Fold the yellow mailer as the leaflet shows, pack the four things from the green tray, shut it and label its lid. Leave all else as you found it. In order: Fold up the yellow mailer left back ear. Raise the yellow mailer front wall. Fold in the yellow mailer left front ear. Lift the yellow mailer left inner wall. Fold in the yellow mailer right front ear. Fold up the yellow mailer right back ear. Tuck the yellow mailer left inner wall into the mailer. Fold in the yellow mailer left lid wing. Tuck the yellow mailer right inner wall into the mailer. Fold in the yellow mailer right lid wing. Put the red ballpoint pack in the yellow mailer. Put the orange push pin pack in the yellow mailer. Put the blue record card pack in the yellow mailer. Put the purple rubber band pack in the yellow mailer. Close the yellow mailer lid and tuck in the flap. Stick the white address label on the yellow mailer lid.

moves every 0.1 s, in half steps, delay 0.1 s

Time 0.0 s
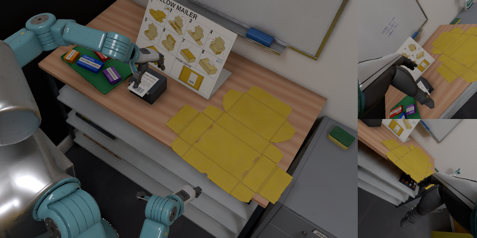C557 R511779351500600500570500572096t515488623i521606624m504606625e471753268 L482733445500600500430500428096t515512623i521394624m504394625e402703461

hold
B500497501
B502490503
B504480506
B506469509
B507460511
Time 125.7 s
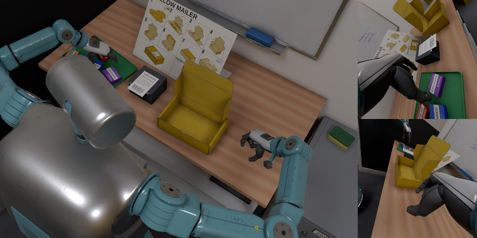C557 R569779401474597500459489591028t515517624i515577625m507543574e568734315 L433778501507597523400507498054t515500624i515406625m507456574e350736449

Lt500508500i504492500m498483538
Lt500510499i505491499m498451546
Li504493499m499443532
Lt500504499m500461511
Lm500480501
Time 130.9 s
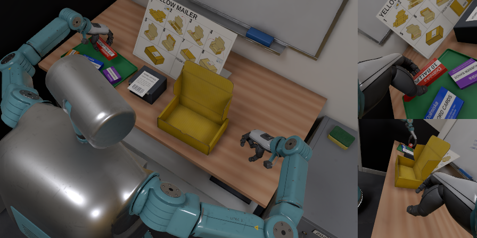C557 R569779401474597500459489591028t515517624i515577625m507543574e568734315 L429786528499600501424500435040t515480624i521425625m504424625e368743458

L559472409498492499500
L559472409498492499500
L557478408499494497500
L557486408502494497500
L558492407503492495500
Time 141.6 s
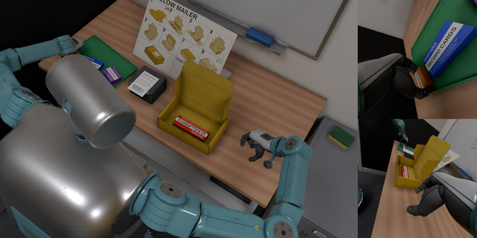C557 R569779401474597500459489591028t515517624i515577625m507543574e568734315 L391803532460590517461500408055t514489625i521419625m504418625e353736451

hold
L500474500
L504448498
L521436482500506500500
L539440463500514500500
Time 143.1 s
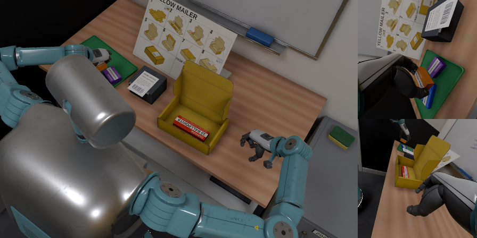C557 R569779401474597500459489591028t515517624i515577625m507543574e568734315 L431780496475590537418500443055t515488624i521418626m504417625e352731452

L574492431503534499500
L571498431507536497500
L570500433507538497500
L571502431508538498500e538526514
L571502431508536498500
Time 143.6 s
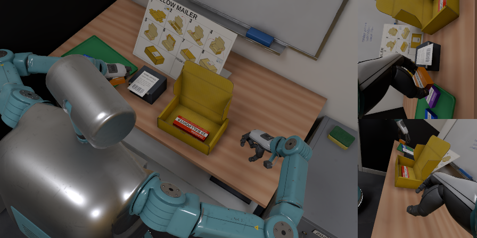C557 R569779401474597500459489591028t515517624i515577625m507543574e568734315 L449779479488588546405503470055t515488624i521418626m504417625e359738455

L570500433507536497500
L570500433507538497500
L570500433508538498500
L574502435504538500500
L578504440501536503500
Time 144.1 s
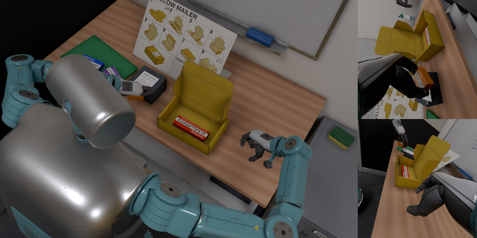C557 R569779401474597500459489591028t515517624i515577625m507543574e568734315 L469779461507584553400506505055t515488624i521418626m504417625e373746458

L583504443500536504500
L583502446498538503500
L585504447497536505500e585496511
L589504452496532507500
L595506461494524506500
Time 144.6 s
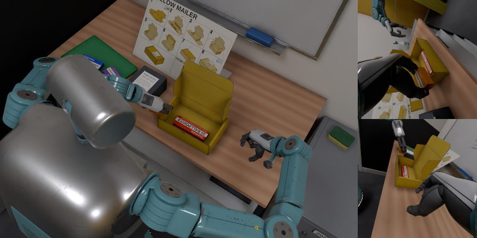C557 R569779401474597500459489591028t515517624i515577625m507543574e568734315 L492780445522585548408502539055t515488624i521418626m504417625e395750461

L600508468492514505500
L601508474492510505500
L601512478492508505500
L588524503493506503500
L567534528
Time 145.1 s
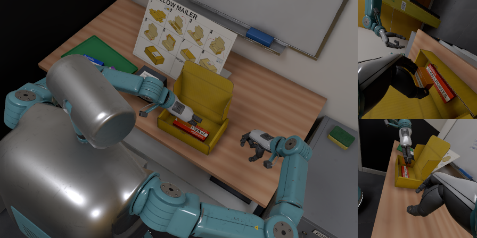C557 R569779401474597500459489591028t515517624i515577625m507543574e568734315 L519783436523589539415499552055t515488624i521418626m504417625e422748457

L537524528498502499500
hold
hold
Lt499490499
L499502502
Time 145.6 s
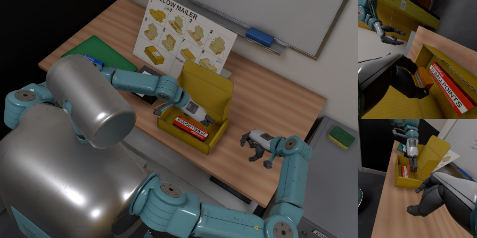C557 R569779401474597500459489591028t515517624i515577625m507543574e568734315 L528787440523590537416500554055t515488624i521418626m504417625e429748454

hold
L499502502
L499502502
hold
hold
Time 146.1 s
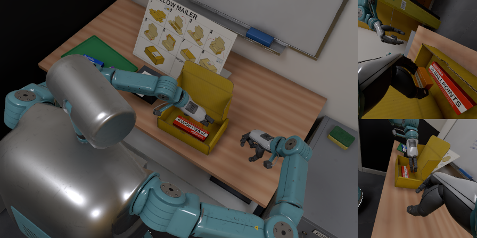C557 R569779401474597500459489591028t515517624i515577625m507543574e568735315 L528788441524590537416500554055t514488624i521418626m504417625e428748454

hold
L510514518
L521528534
L523536538t501490499
L520536532
L512540519
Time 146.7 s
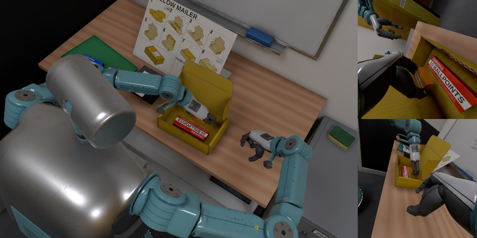C557 R569779401474597500459489591028t515517624i515577625m507543574e568735315 L532793446523590537416500554055t514488624i521418626m504417625e430749453

L505544508
L499540502
L498528499
L501514498
hold
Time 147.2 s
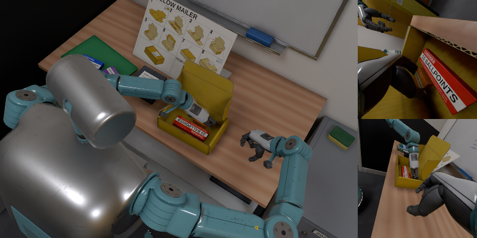C557 R569779401474597500459489591028t515517624i515577625m507543574e568735315 L533803449523590537416500554055t514488624i521418626m504417625e432752450

hold
Lt501492500i500505500
Lt500497500i500502500m500501500
Lt500501500i500499500m500499500
Lt500501500i500498500m500498500
Lt500501500i500498500m500498500
Lt500502500i500497500m500497500
L500500500t501506500i500495500m500494500
Lt501509500i500491500m500491500
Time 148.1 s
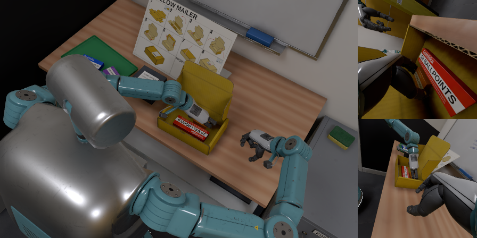C557 R569779401474597500459489591028t515517624i515577625m507543574e568735315 L533803449523590537416500554062t514491624i521415626m504414625e432752450

Lm500494500
hold
hold
hold
L498494499
L491462485
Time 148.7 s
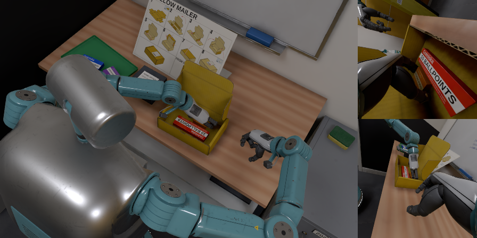C557 R569779401474597500459489591028t515517624i515577625m507543574e568735315 L533803449523590537416500554077t515500624i521407626m504407625e432752450

L480430471
L465420469e472474530
L449428475501498498500
L426452487502494497500
L405470497503492495500
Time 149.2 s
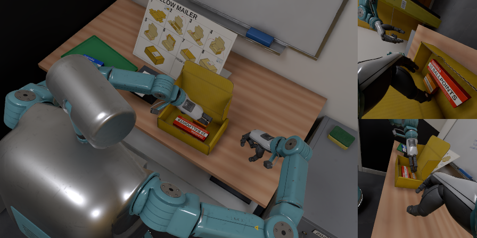C557 R569779401474597500459489591028t515517624i515577625m507543574e568734315 L524786442524589538415501553077t515500624i521407626m504407625e426748455

L395480503505492496500
L395482505505492496500
L399486515500488496500
L402490528497480493500
L405494542495472492500
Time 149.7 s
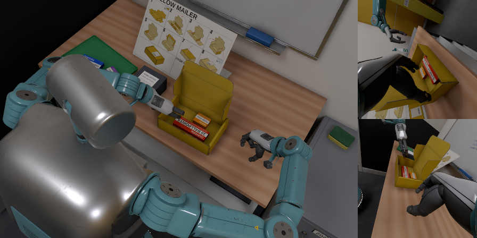C557 R569779401474597500459489591028t515517624i515577625m507543574e568734315 L496781445525587543410504544077t515500624i521407626m504407625e400750461

L411494553493468493500
L415496557491466492500
L419496558490464494500
L428498559488466497500e425466488
L439498561485466498500
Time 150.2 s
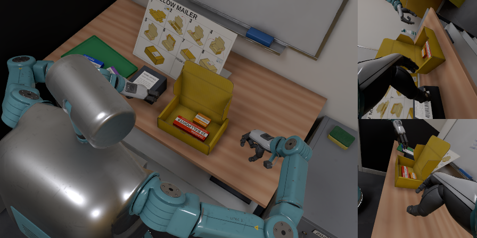C557 R569779401474597500459489591028t515517624i515577625m507543574e568734315 L473779459518589542402513514077t515500624i521407626m504407625e372747458

L445498562484466499500
L445500562484466499500
L445500562484466499500
L444500564482468498500
L445500562482468498500
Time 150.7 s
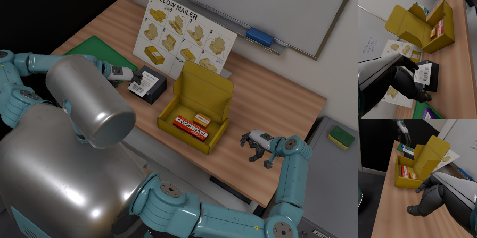C557 R569779401474597500459489591028t515517624i515577625m507543574e568734315 L457779475507594532403514480077t515500624i521407626m504407625e358738455

L445500562484466499500
L444498564484466499500
L442500563484466499500
L443506561484466499500
L444512559487466499500
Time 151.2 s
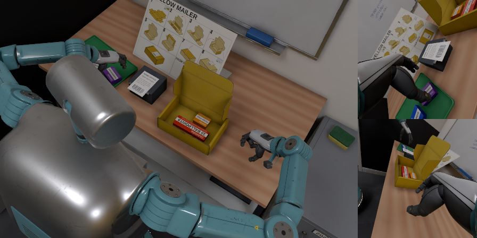C557 R569779401474597500459489591028t515517624i515577625m507543574e568734315 L439780493500599516416509447077t515500624i521407626m504407625e350730451

L446514560489464498500
L446516560489464498500
L444516559489464498500
L444516559489464498500
L444516559490464496500
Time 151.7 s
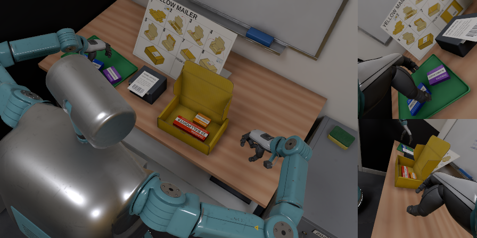C557 R569779401474597500459489591028t515517624i515577625m507543574e568734315 L426783508499600506436504423077t515500624i521407626m504407625e348728450

L445522558492468497500
L449542555496478500500
L456558548497488501500e512510507
L473542528e507506504
hold
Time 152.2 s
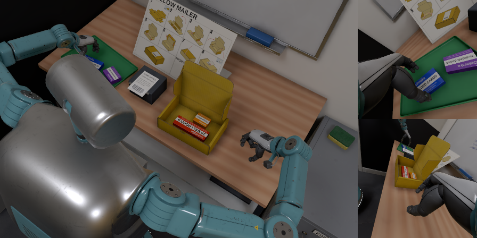C557 R569779401474597500459489591028t515517624i515577625m507543574e568735315 L412794522500600500454500411077t515500624i521407626m504407625e350730451

hold
hold
hold
hold
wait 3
L503520499
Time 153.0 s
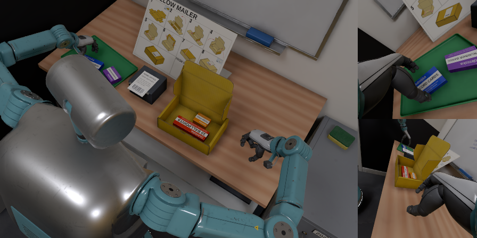C557 R569779401474597500459489591028t515517624i515577625m507543574e568735315 L412794522500600500454500411077t515500624i521407626m504407625e350731451

L504542500500502500500
L503548502
L500540500
L500524500
hold
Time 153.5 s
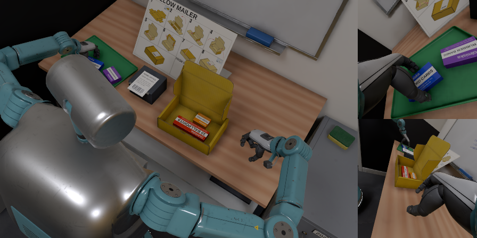C557 R569779401474597500459489591028t515517624i515577625m507543574e568735315 L413803522500600500453500412077t515500624i521407626m504407625e352734451

L500500500
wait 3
Lt500494500i500505500m500506500
Lt500489500i500510500m500511500
Lt500488500i500511500m500512500
Lt500489500i500511500m500506500
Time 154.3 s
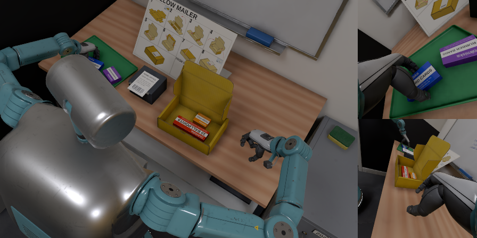C557 R569779401474597500459489591028t515517624i515577625m507543574e568735315 L413804522500600500453500412067t515494624i521412626m504413625e352735451

Lt500501500i500504500m500505500
Lt500501500i500500499m500501500
Lt501495500i500502500m500502500
Lt501489499i500505499
Lt501488499m500502499
Lt500488499i499507499m500505499
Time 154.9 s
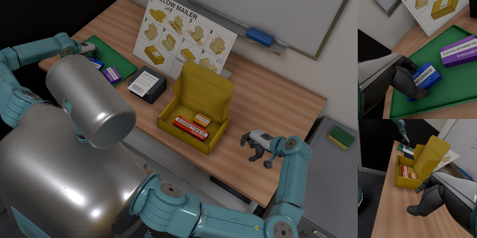C557 R569779401474597500459489591028t515517624i515577625m507543574e568735315 L413804522500600500453500412054t515488624i521419625m504419626e352735451

Li499508500m500506499
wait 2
L501474498
L505448496
L518432483
L536432466
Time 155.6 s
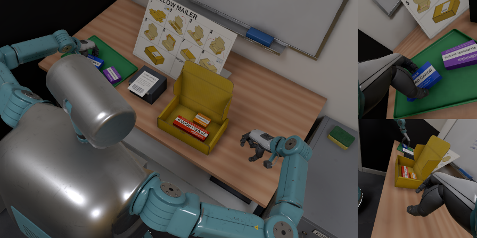C557 R569779401474597500459489591028t515517624i515577625m507543574e568735315 L414797521500600500453500412053t515488624i521420626m504420625e350731451

L552442447500502500500
L563456433
L568462429498502499500
L569464427498502499500
L570470426500502500500
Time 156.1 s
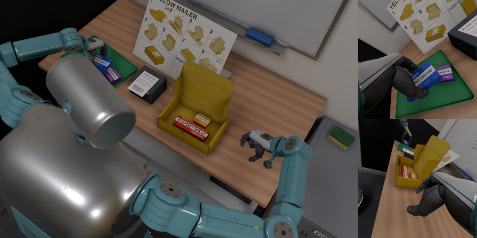C557 R569779401474597500459489591028t515517624i515577625m507543574e568735315 L429783505500600500452500412053t515488624i521420626m504420625e352731452

L571474424503502499500
L571486424504502498500e540528518
L572496422505502496500e543532518
L573500421506504494500
L573500421505504496500
